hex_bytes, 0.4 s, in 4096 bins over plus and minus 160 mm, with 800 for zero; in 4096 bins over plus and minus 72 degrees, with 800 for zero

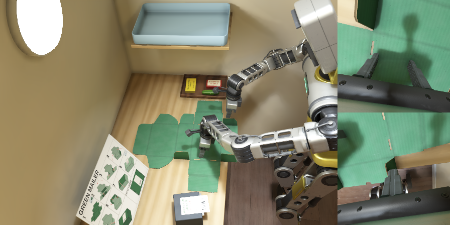R 153 1348 1159, -16 98 -9, 13 12 98, 0. L 10 1405 1007, -21 98 3, 14 0 99, 66. Base. Camera 1421, -8 74 66, 99 11 0

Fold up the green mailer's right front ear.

7B86389FA8AB7FE81AFFF800800800800800800659800800800
